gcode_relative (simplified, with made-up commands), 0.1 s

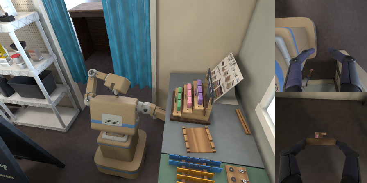R 83 -627 192, 0 -63 -78, -100 0 0, 73, tips 0 -46 146, 0 44 146. L 326 97 602, 0 0 -100, 100 0 0, 34, tips 0 26 146, 0 -25 147. Base. Camera -936 -525 1813, 74 22 -64, 22 -97 -8

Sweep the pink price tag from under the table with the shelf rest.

T1 G91 G1 X0.0 Y10.9 Z-0.2 A0.0 B0.0 C0.0 S58.6
